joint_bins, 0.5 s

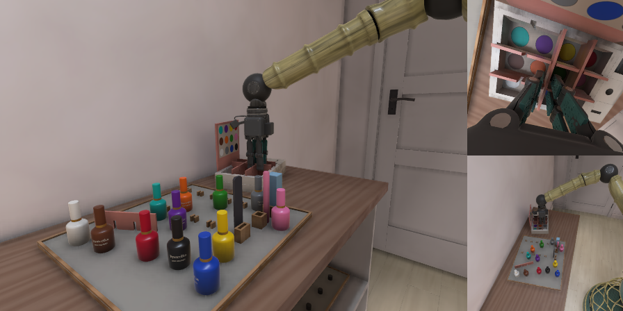R joints 146 55 11 90 -58 -65 7, 716 -616 62, 0 0 -100, 0 -100 0, 17. Torso joints 479. Camera 433 110 256, 44 -87 -21, -90 -44 -3

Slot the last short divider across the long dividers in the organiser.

134 123 129 129 134 122 128 46 128
